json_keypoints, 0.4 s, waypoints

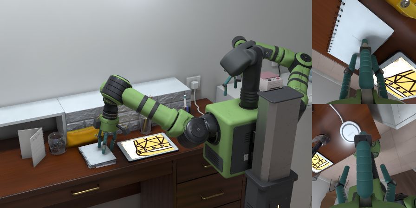R 400 -192 196, 0 0 -100, 0 -100 0, 102. L 462 418 30, -1 20 -98, 88 -46 -10, 47. Camera -1083 867 993, 82 -37 -43, -41 -91 -1
{"right": {"points": [400.2, -191.9, 315.5, 400.1, -130.9, 195.6, 400.1, -252.9, 195.5]}, "left": {"points": [462.8, 394.0, 147.6, 491.3, 402.9, 26.7, 432.1, 433.6, 33.6]}}

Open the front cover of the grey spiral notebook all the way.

{"right": {"points": [400.1, -191.9, 315.6, 400.0, -130.9, 195.6, 400.0, -252.9, 195.6]}, "left": {"points": [462.2, 398.8, 161.8, 490.8, 407.8, 40.9, 431.6, 438.4, 47.7]}}
